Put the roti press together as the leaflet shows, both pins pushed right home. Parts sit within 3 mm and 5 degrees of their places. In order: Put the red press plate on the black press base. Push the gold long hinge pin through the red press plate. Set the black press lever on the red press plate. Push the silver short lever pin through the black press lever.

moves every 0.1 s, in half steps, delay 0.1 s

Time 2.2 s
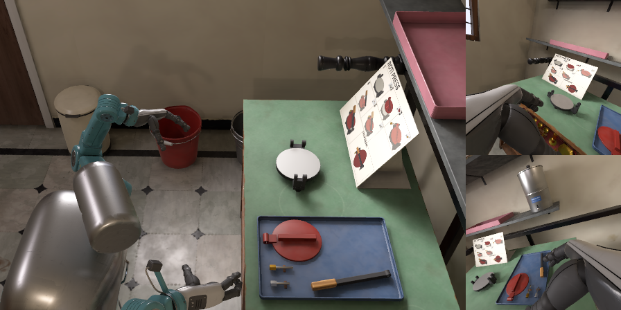C545 R487750405509552585598508485096t515488623i521606624m504606625e460779320 L454778546566559453444497417096t515512623i521394624m504394625e375814557

hold
B502503503
B506509509
B511518518
B516527527
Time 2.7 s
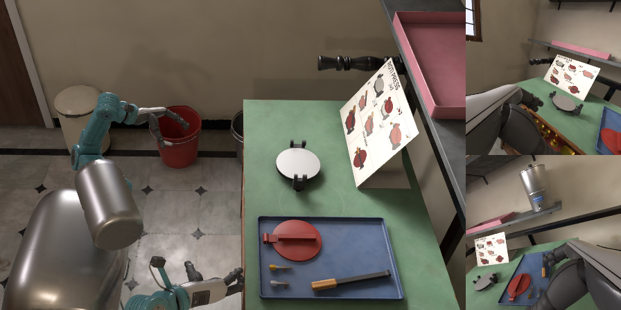C545 R491750412507552585599508487096t515488623i521606624m504606625e465779327 L453777552567559455447497416096t515512623i521394624m504394625e375814561

B521536535
B525543542
B528548547
B531552551
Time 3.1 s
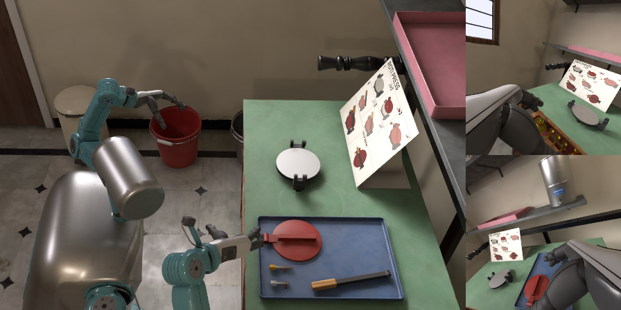C545 R503751446496552585600508500096t515488623i521606624m504606625e489779358 L449778580572559464458497410096t515512623i521394624m504394625e370814578

B532555554
B532556555
B532556555
B531554553
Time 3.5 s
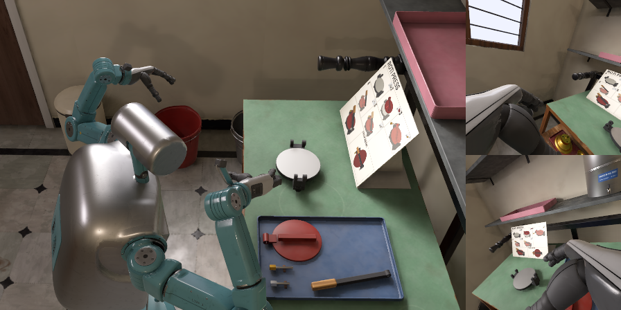C545 R514750494481552583598508517096t515488623i521606624m504606625e515779404 L437778616577559477474497404096t515512623i521394624m504394625e360814601

B529551550
B526546545
B523539539
B519532532
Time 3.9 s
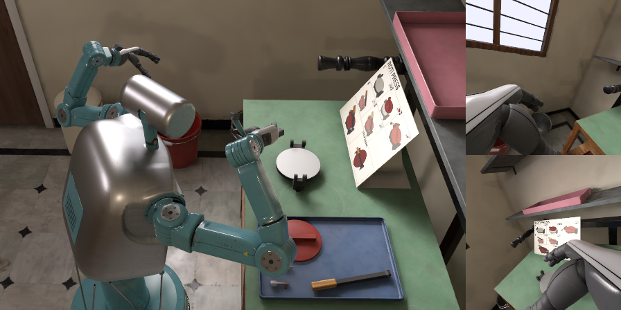C545 R516751534470552580595509531096t515488623i521606624m504606625e530779446 L423778645580559488487497401096t515512623i521394624m504394625e348814619

B514524524
B509515515
B504506506
hold
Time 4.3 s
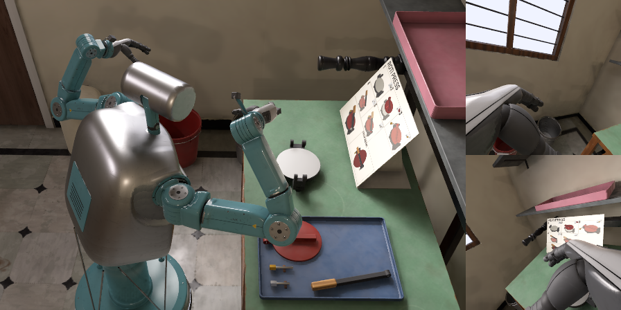C545 R516751549466552578593508535096t515488623i521606624m504606625e534779461 L417778654580559492492497400096t515512623i521394624m504394625e343814625

hold
hold
hold
hold
hold
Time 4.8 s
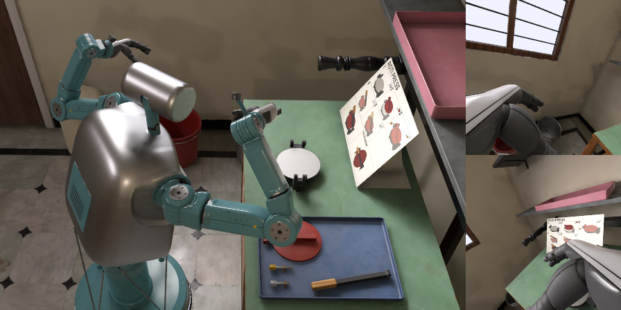C545 R516751548466552578593508535096t515488623i521606624m504606625e534779461 L417778654580559492492497400096t515512623i521394624m504394625e343814624

R500502500 L500496500
Re496500494 L498490499e497492501
Re492496489 L498484499e496484500
R500500500e488494485 L498476499e494476499
Re485494481 L498472499e495472502
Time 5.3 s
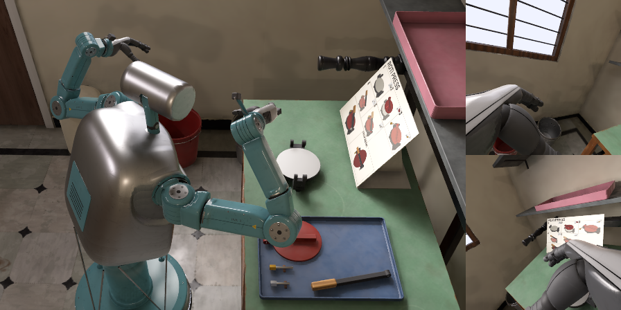C545 R515751548466552578593508535096t515488623i521606624m504606625e532778459 L416775654580559492492497400096t515512623i521394624m504394625e343810625

Re482492477 L498468499500500500500e494468504
Re481490477 L500464500e494464504
Re477488475 L500460500e493458505
Re475486474 L500458500e493458505
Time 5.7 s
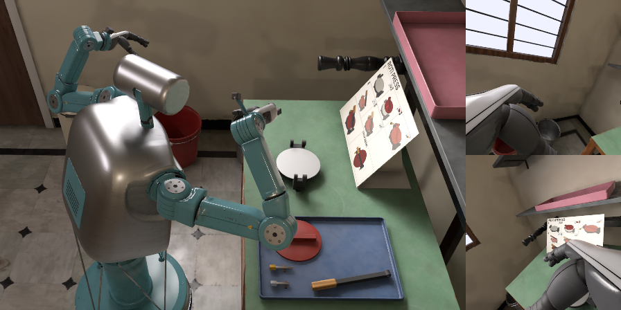C545 R516751549466552578593508535096t515488623i521606624m504606625e528776454 L416767654580559492492497400096t515512623i521394624m504394625e341802626

Re475486474 L500460500e495458506
Re477484475 L503460499e496460507
Re478484477 L502462501e499462511
Re479484480 L500466500e500466509
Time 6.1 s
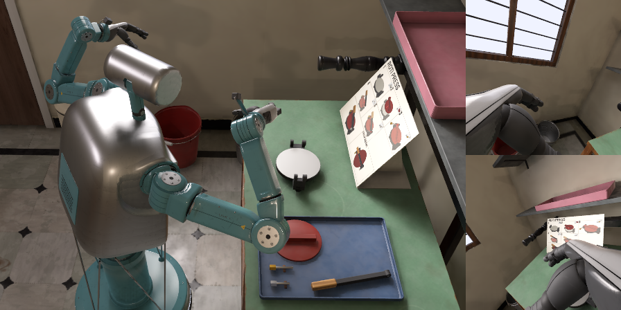C545 R516751549466552578593508535096t515488623i521606624m504606625e523773449 L416758654580559492492497400096t515512623i521394624m504394625e341793628

R500500500e482484482 L500468500e502470510
Re485486486 L502474501e504476509
R500498500e488490489 L502482501e506484510
Re492492494 L502488501e509490509
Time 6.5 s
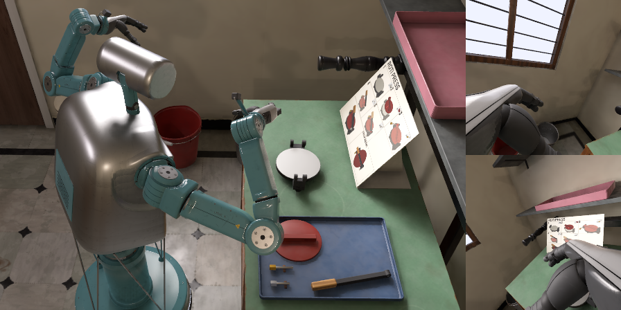C545 R516751549466552578593508535096t515488623i521606624m504606625e519770445 L417752654580559492492497400096t515512623i521394624m504394625e341787630

L502494501e511498510
hold
hold
hold
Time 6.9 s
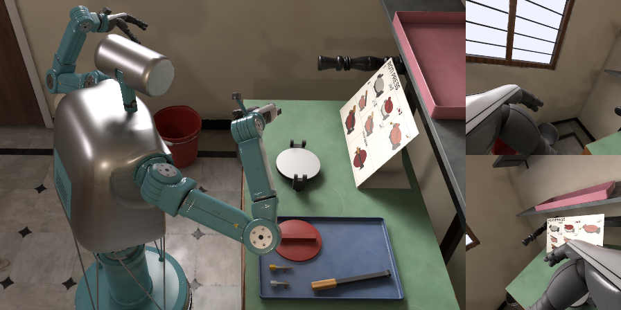C545 R516751548466552578593508535096t515488623i521606624m504606625e519770445 L417751654580559492492497400096t515512623i521394624m504394625e343787631

hold
hold
R496500500500498504500
R487500503502496510500
R482498504505494516500
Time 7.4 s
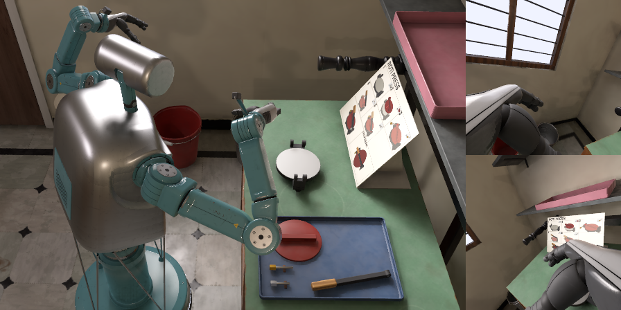C545 R514751549462549578592513537096t515488623i521606624m504606625e519770445 L417751654580559492492497400096t515512623i521394624m504394625e343787631

R477498506507490522500e497502496
R472496506507488526500e496502494
R468494506509488531500e496504494
R461490505511486539500e496508495
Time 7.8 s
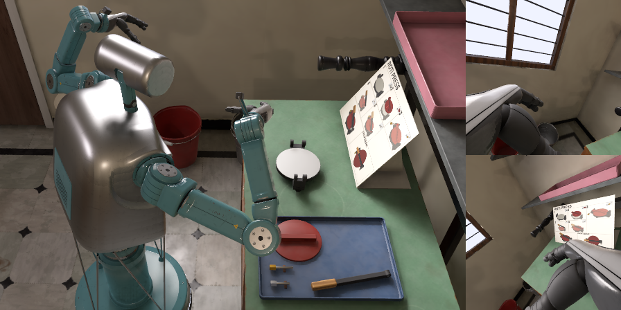C545 R508749550448537577586526545096t515488623i521606624m504606625e518771444 L417751654580559492492497400096t515512623i521394624m504394625e343787631

R460484504512486547500e496510495
R461474502512484551500e496508494
R462468499513484558500e496508495
R466460496514484565500e495512493
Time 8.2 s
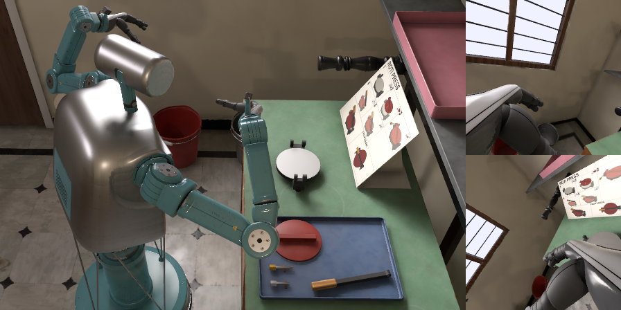C545 R497742550430502571561554558096t515488623i521606624m504606625e517772443 L417751654580559492492497400096t515512623i521394624m504394625e343787631

R474452494516486571500e493512492
R484442492516486578500e493512492
R497436487516486582500e492512494
R514434485514488588500e492514494
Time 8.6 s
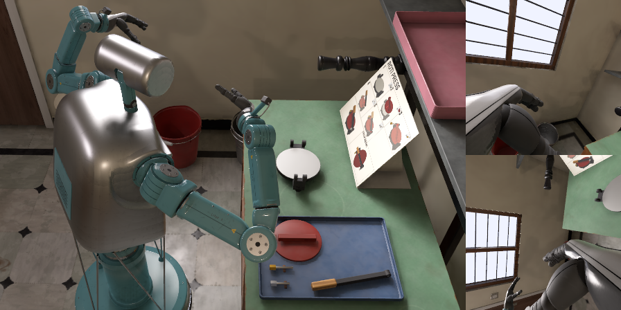C545 R495727548437453562516570570096t515488623i521606624m504606625e516775442 L417751654580559492492497400096t515512623i521394624m504394625e343787631

R533434483513490594500e491514491
R554436483513490598500e491514491
R573444484513492603500e490514493
R591458484511494607500e489514490
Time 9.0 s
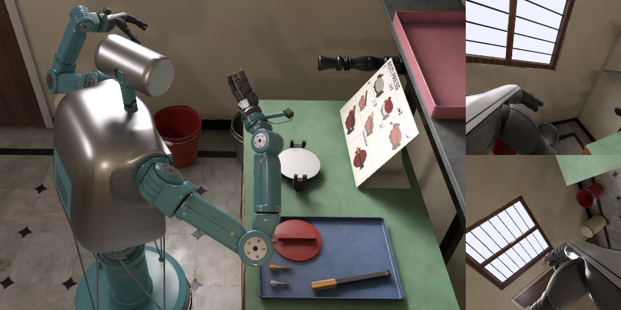C545 R508714544477419554469559575096t515488623i521606624m504606625e514777440 L417751654580559492492497400096t515512623i521394624m504394625e343787631

R607476483509494610500e489514490
R620498485506494611500e489514490
R625522488505494613500e489514490
R623546488504494615500e489512490
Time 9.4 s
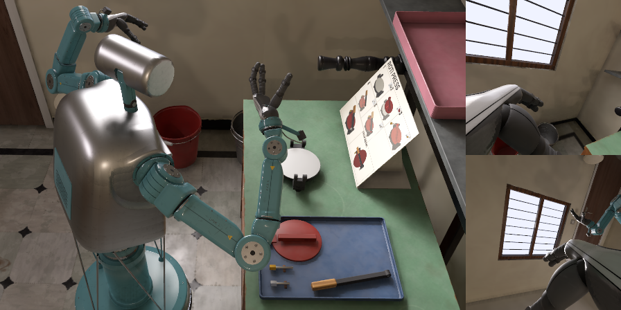C545 R535713541543425550434512574096t515488623i521606624m504606625e512780438 L417751654580559492492497400096t515512623i521394624m504394625e343787631

R617570490502494615500
R610592491499498616500
R609612484497506615500e488512492
R611634471492516613500e489514495
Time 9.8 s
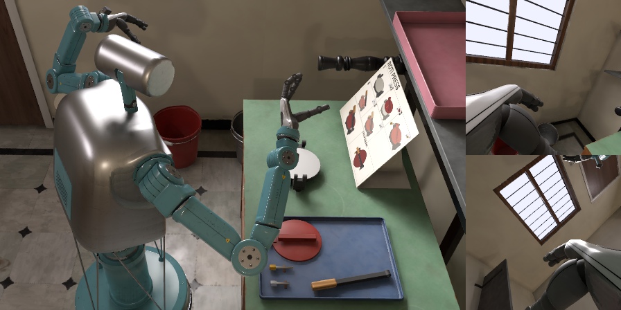C545 R562734538585484550448457574096t515488623i521606624m504606625e509782436 L417751654580559492492497400096t515512623i521394624m504394625e343787631

R599650461485520609500e492514498
R575652451479522599500e495514502
R551640443472520585500e496514503
R532624438470516572500e499512506
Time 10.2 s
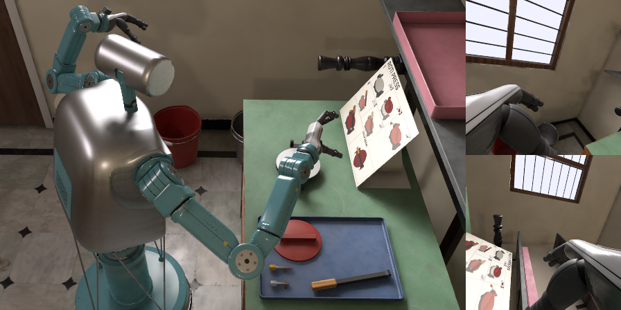C545 R579769527578552534498448586096t515488623i521606624m504606625e508785435 L417751654580559492492497400096t515512623i521394624m504394625e343787631

R512612437468510562500e499510506
R493600438468506558500e499510506
R478588442472500555500e499510506
R466576447475494553500e500508504
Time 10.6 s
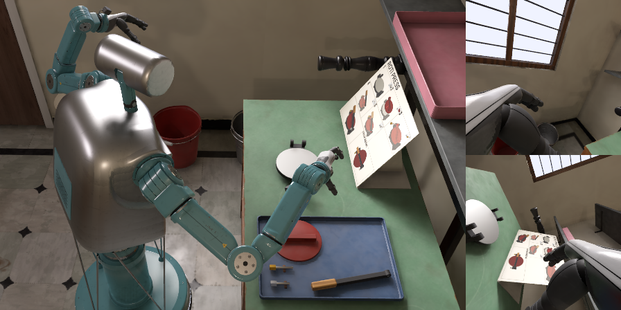C545 R577792513548586516519472594096t515488623i521606624m504606625e507788436 L417751654580559492492497400096t515512623i521394624m504394625e343787631

R458564450479490550500e500508504
R454552454483488547500e500508504
R451540459485486542500e500506504
R452530462488484537500e500506504
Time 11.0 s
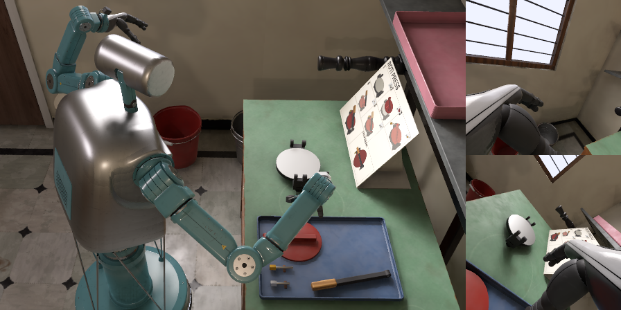C545 R564805502511599506515492599096t515488623i521606624m504606625e507789437 L417751654580559492492497400096t515512623i521394624m504394625e343787631

R453522465490484533500e500506504
R457516469493484530500e500504504
R464510475494486524500e500504504
R471506478496488521500e501502503
